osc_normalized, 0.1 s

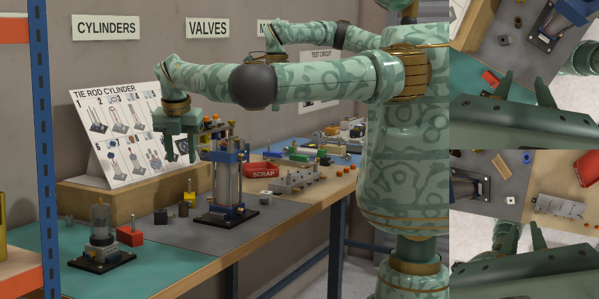R 420 -201 281, -1 0 -100, 20 -98 0, 25. L 546 208 202, 3 -26 -97, -100 -9 0, 44. Base. Camera -17 1530 506, 32 -93 -20, -95 -33 0

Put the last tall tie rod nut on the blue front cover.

[0.000, 0.000, 0.000, 0.000, 0.000, 0.000, 0.54, 0.000, 0.000, 0.000, 0.000, 0.000, 0.000, 0.21, 0.006, 0.011, -0.007]
